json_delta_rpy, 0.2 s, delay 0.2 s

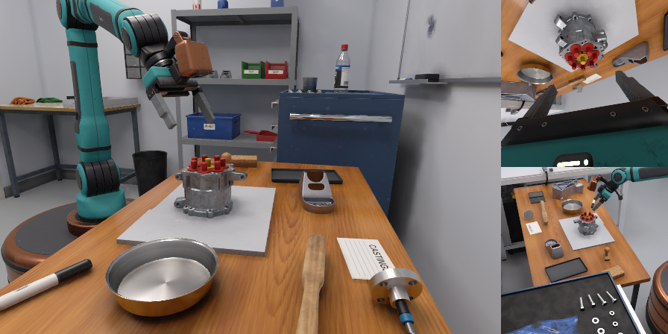R 599 -400 207, 54 -24 -80, 41 91 0, 110. Camera 834 -1044 287, -15 95 -27, 99 16 1

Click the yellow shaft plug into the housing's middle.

{"arm": {"position": {"x": -0.3, "y": 0.0, "z": 0.2}, "rotation": {"roll": 0.1, "pitch": 0.1, "yaw": 0.0}}}
